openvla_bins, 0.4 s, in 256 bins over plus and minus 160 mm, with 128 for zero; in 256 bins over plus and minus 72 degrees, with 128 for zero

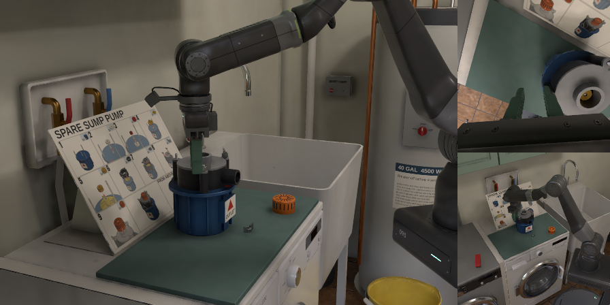R -69 27 1175, 1 96 27, -13 -27 95, 32. Camera 530, -1 -96 -27

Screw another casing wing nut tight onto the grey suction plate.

136 124 145 127 119 125 74
